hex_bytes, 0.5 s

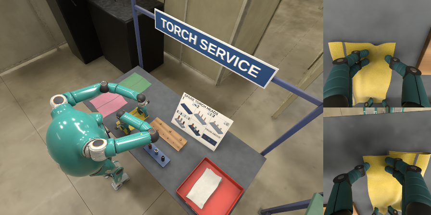R -296 1298 696, -2 100 2, -71 -2 71, 34, tips 0 -26 145, 12 26 146, -12 25 147. L -164 1298 846, -2 100 0, 71 1 -71, 35, tips 0 26 145, 12 -26 147, -12 -25 146. Base. Camera 2166, 0 82 58, 100 0 0

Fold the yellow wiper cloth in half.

8196FC7FA800800800BB08008008008008008008008008007FE91D801800800800BC380080080080080C80180080F7FF800800800
